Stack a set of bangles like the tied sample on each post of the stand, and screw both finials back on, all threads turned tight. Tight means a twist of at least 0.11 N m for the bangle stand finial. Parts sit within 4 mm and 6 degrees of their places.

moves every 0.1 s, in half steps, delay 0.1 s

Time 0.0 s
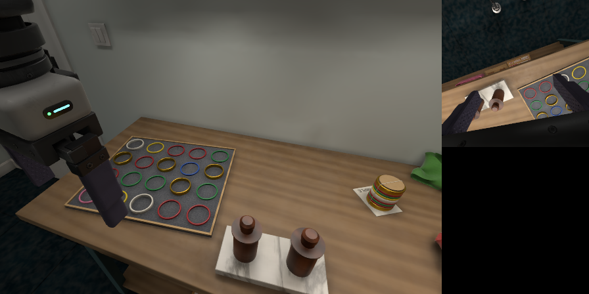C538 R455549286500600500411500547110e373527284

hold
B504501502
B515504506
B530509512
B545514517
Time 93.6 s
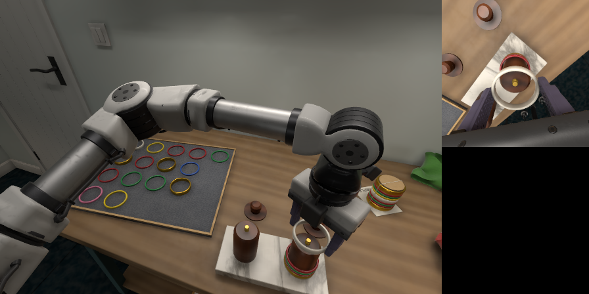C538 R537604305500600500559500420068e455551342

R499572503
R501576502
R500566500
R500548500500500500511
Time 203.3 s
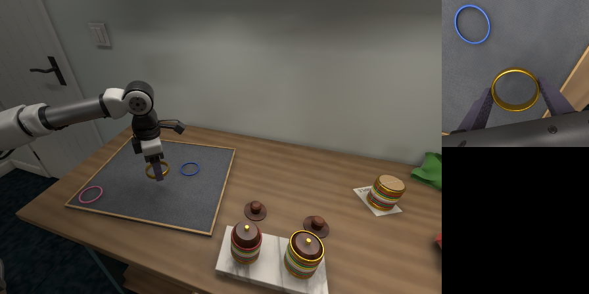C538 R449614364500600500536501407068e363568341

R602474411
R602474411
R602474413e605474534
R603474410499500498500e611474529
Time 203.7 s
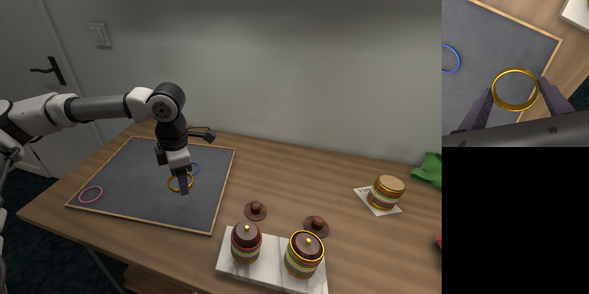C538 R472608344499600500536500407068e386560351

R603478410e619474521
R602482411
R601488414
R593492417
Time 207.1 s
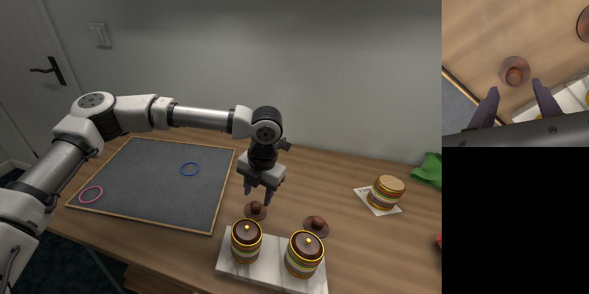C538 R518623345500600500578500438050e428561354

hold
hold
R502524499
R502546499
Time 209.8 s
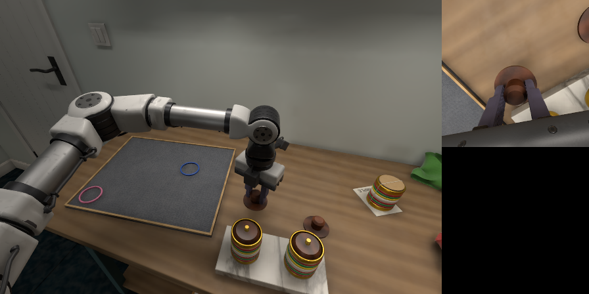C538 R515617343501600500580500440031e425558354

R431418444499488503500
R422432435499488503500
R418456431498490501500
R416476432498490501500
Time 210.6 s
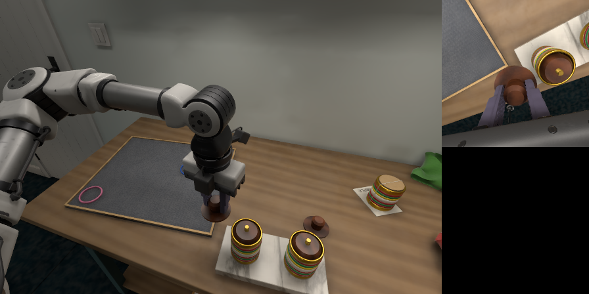C538 R490602322500600500587500450031e405547351

R499500498
hold
hold
R518500491500464500500
R536500483500426500500e543494502
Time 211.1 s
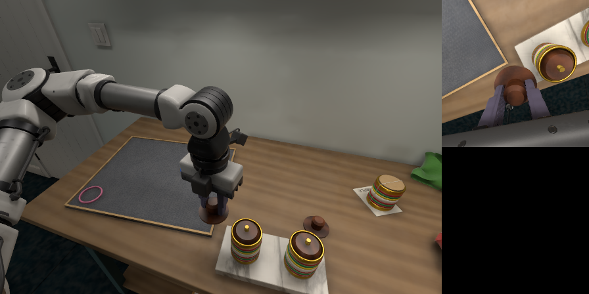C538 R489602322500600500587500451031e404547351

R550500476500400500500e560492500
R554500474500394500500e564510505
R555498476502388499500e564490494
R554500474501392497500e557478488
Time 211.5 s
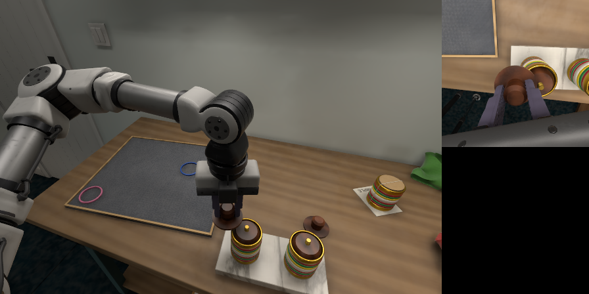C538 R498602318500600500600500509031e415546351

R541508480501416497500
R525518488499448498500
R511522495500474500500
R504520498
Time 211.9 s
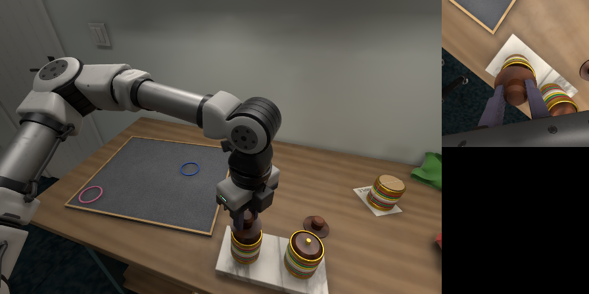C538 R506604314500600500578500562031e424542349

R500514500
hold
hold
R500502500500548500500
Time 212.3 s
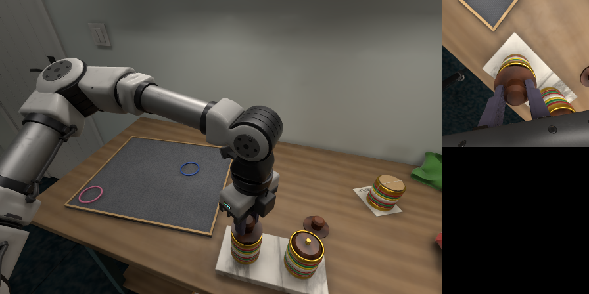C538 R507606313500600501575500566031e425543349

R500502500500598500500
R500502500498626501500e505548515
R500502500498626501500
R500502500500626500500
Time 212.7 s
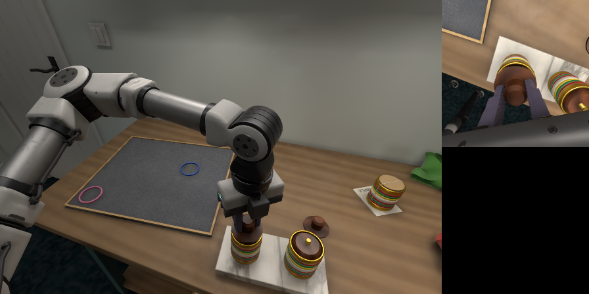C538 R507606313500600500600500508031e425550351

R500502500501628502500
R498502501501628502500e509540509
R498502501501626502500
R498502501501626502500
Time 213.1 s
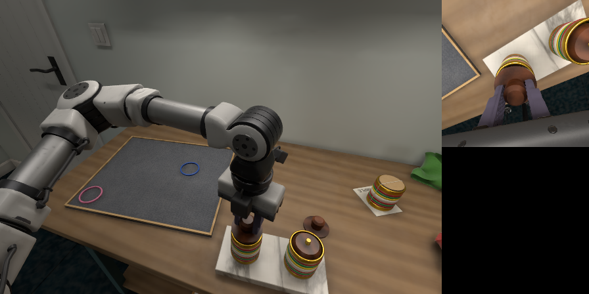C538 R507606313501600500577500437031e426555353

R498502501501626502500
R498502501501626502500e507512501
R498502501501626502500e500498500
R498502501501626502500
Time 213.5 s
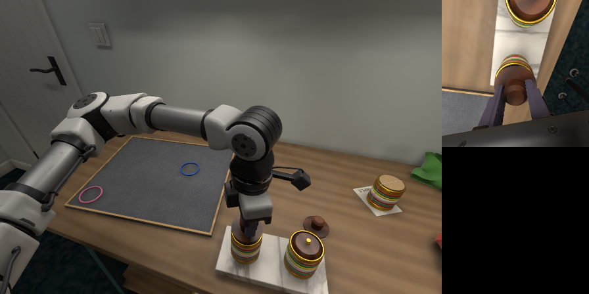C538 R507606313501600500491500400031e427561354

R498502501501626502500e502500499
R496502502503626501500e499492498
R497502504503626501500
R499502503503626501500e504506500
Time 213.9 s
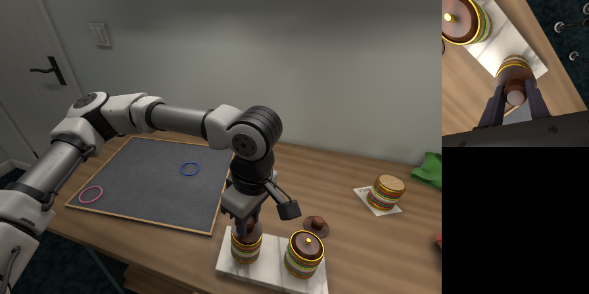C538 R507606313501600499424500435031e427561354

R499502503501626502500e502496499
R499502503501626502500
R499502503503624501500e498502501
R499502503503624501500e499492498
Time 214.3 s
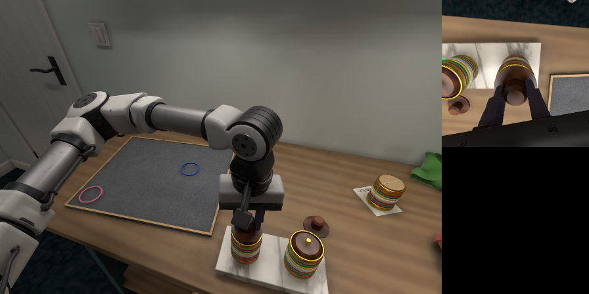C538 R507606313500600499404500527031e428562354

R499502503501626502500
R499502503501626502500
R499502503501626502500e499492498
R499502503503626501500
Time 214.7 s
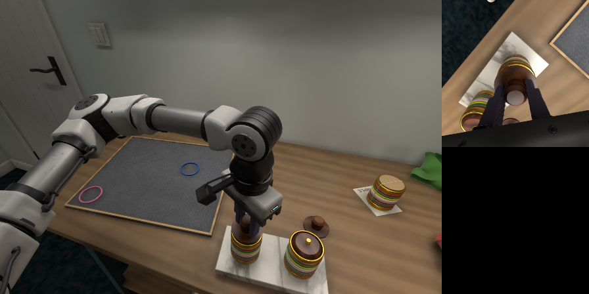C538 R507606313500600499458501591031e428562354

R499502503503618501510
R501502502501578502500
hold
hold
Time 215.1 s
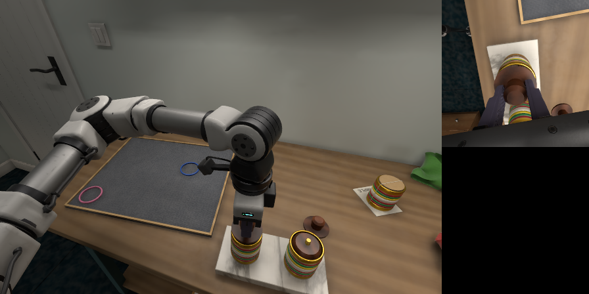C538 R507606313500600499522501598031e428563354

hold
hold
R500500500502454499500
R500500500502410499500
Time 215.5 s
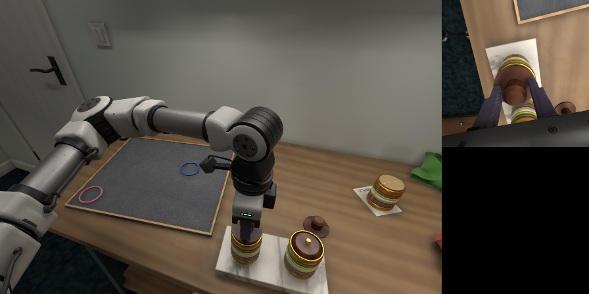C538 R507607313500600500522500597041e428564354

R498500501500384500500
R500500500499384498500e488462494
R500500500499382498500
R500498500499382498500
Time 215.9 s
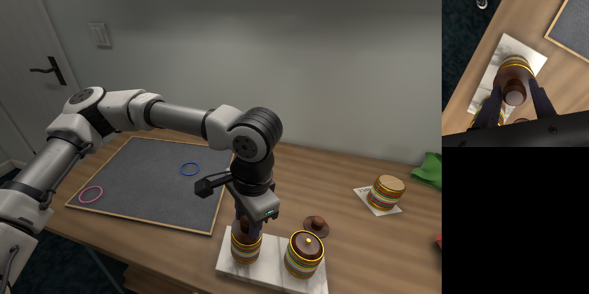C538 R507607313500600500439500579041e426556353

R500498500499382498500
R500500500500384500500
R500500500500384500500
R500500500499382498500e496472491
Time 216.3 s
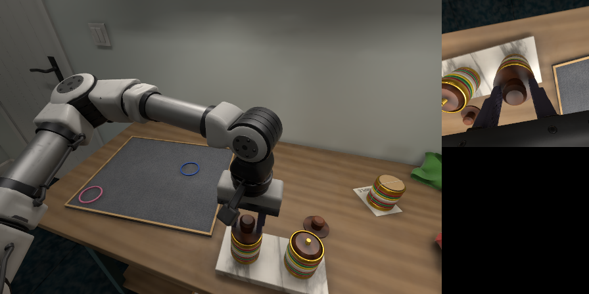C538 R507607313500600500402500520041e425550351

R500500500499382498500e497496499
R500500500499382498500
R500500500500384500500e502510504
R500498500500384500500e501504502
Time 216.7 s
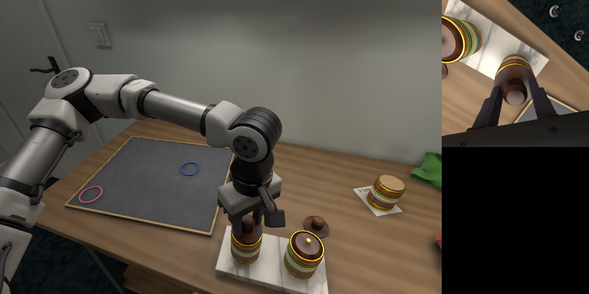C538 R507607313500600500425500434041e425547350

R500500500499384498500e500500500
R500500500499382498500e500502500
R500500500500382500500
R500502500500382500500e505510502
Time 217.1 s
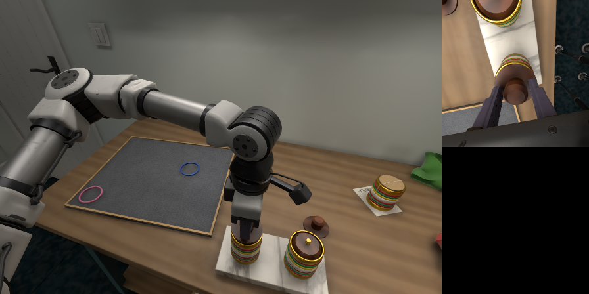C538 R507607313500600500496500400041e425547351

R500500500502382499500
R500500500499382498500e499498498
R500498500499382498500e500502500
R500500500500390500483
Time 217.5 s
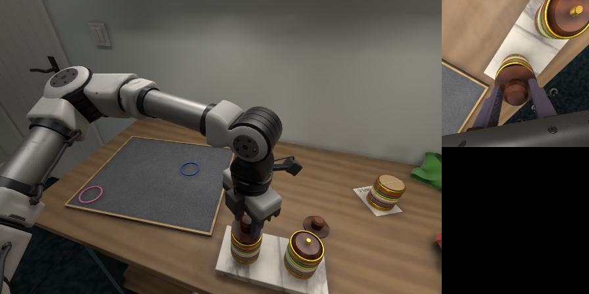C538 R507607313500600500562500422041e425547350

R500502500500428500500
R500500500
hold
hold
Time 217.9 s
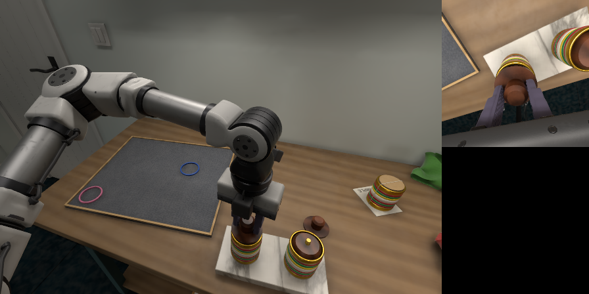C538 R507607313500600500589500454031e425546350

hold
R500500500500508500500
R498500501501544502492e503522507
R498500501501586502500
R498500501501612502500
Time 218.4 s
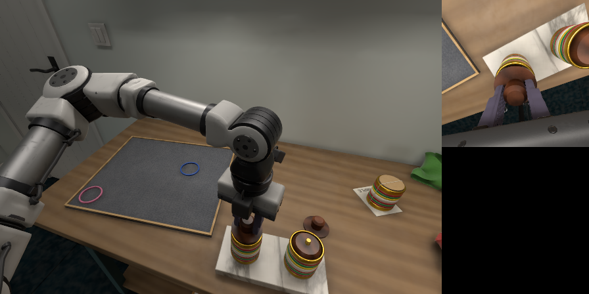C538 R507607313500600500583500445031e425547351

R498500501501618502500
R498500501501618502500
R498500501501616502500
R498500501501616502500
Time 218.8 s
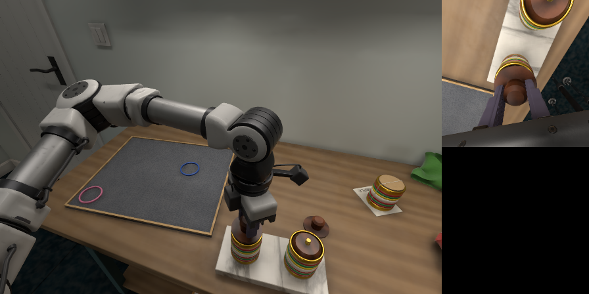C538 R507607313500600500519500402031e426555353

R498500501501618502500
R498500501501618502500
R498500501501618502500
R499500503501618502500e500498500
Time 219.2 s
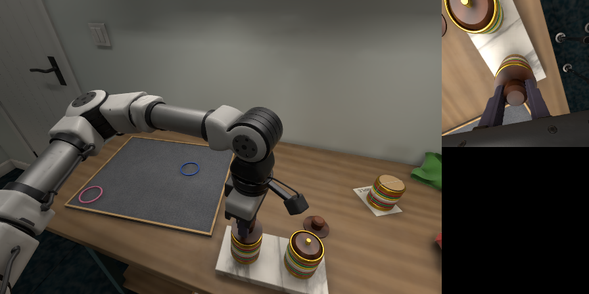C538 R507607313500600500442500419031e427561354

R499500503501618502500
R499500503501616502500
R499500503501616502500e498498501
R499500503500616500500e496486497
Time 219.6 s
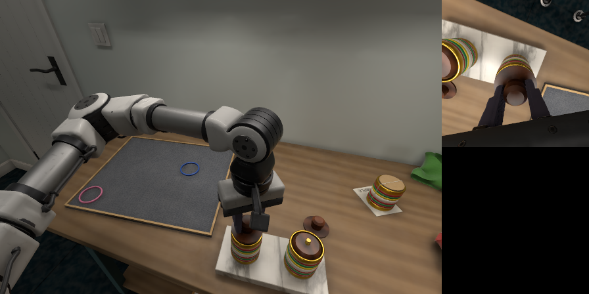C538 R507607313500600500400500496031e428562354

R499500503501618502500
R499500503501618502500e501510502
R499500503501618502500e502496499
R499500503501616502500
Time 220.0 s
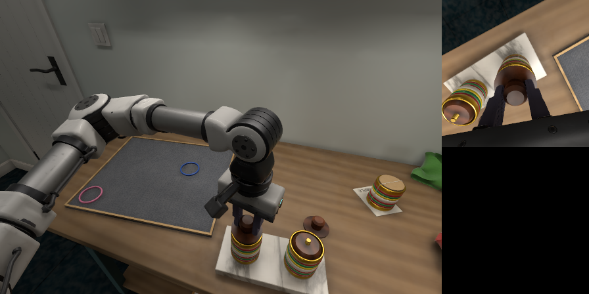C538 R507607313500600500429500570031e428562354

R499500503501616502500
R499502503501618502500
R499502503501610502510
R499500503501572502500
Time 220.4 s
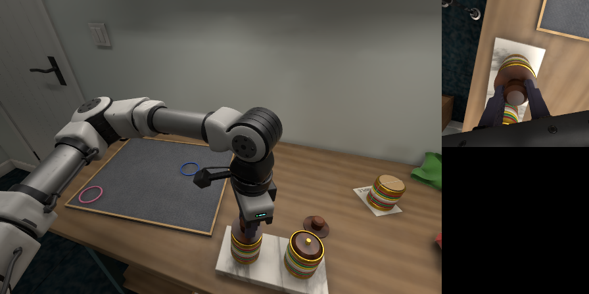C538 R507607313500600500502500600031e429566354

hold
R500500500502506499500
hold
R500500500500500500500
